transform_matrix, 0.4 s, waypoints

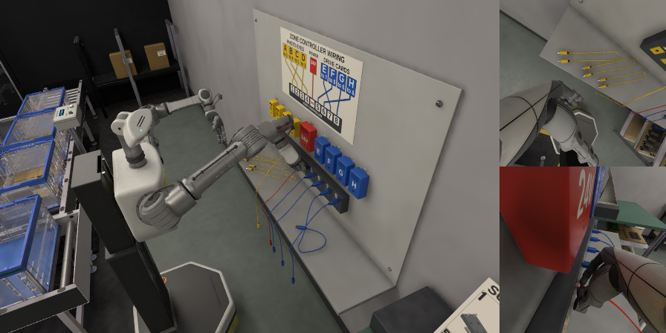R 745 -2 934, 45 4 -89, -8 -99 -8, 2, tips 17 37 122, 19 61 125, 7 49 68, -11 47 60. L 464 408 990, -24 -89 -38, -37 -28 89, 104, tips 9 10 133, 25 -112 135, 6 -113 135, -11 -113 131. Base. Camera 160 -1030 1856, 24 76 -60, 93 -37 -10
right matrix: 0.888 -0.081 0.454 0.745 -0.109 -0.993 0.035 -0.002 0.448 -0.081 -0.890 0.934; gripper: 0.002; thumb: 0.017 0.037 0.122; index: 0.019 0.061 0.125; middle: 0.007 0.049 0.068; ring: -0.011 0.047 0.060
left matrix: 0.898 -0.371 -0.235 0.464 -0.349 -0.278 -0.895 0.408 0.267 0.886 -0.379 0.990; gripper: 0.104; thumb: 0.009 0.010 0.133; index: 0.025 -0.112 0.135; middle: 0.006 -0.113 0.135; ring: -0.011 -0.113 0.131
base: 0.000 0.000 0.000

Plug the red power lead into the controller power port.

right matrix: 0.883 -0.071 0.464 0.742 -0.100 -0.994 0.038 -0.003 0.459 -0.080 -0.885 0.933; gripper: 0.013; thumb: 0.016 0.031 0.122; index: 0.018 0.070 0.124; middle: 0.007 0.048 0.074; ring: -0.011 0.043 0.068
left matrix: 0.898 -0.372 -0.235 0.463 -0.349 -0.279 -0.895 0.408 0.267 0.886 -0.380 0.990; middle: 0.007 -0.113 0.135
base: 0.000 0.000 -0.001
